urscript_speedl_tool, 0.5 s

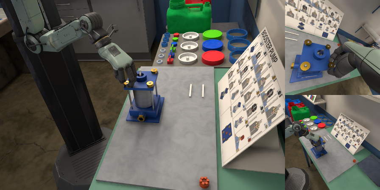R -135 542 798, 0 100 0, 71 0 -70, 21, tips 19 36 149, 31 76 150, 8 76 150, -13 48 79. Base. Camera 1548, -8 61 79, 99 13 0

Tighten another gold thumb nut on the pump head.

speedl(in_tool([0.003, 0.001, 0.001, 0.01, 0.00, 1.19]), a=5)
rq_move(255)
set_thumb([0.009, 0.060, -0.026])
set_index([-0.004, -0.028, -0.011])
set_middle([-0.002, -0.029, -0.015])
set_ring([0.000, 0.000, -0.008])
set_base([0.000, 0.000, 0.000])
